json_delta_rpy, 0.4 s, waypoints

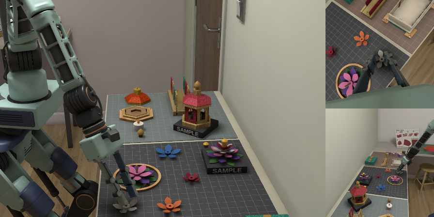R 457 -369 47, 45 -20 -87, -41 -91 -1, 32. Camera 694 -1283 716, -14 90 -41, 99 15 -1

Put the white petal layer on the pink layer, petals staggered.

{"arm": {"position": {"x": -0.8, "y": -1.3, "z": -1.6}, "rotation": {"roll": -0.2, "pitch": 0.0, "yaw": -0.1}, "grip": 0.18}}
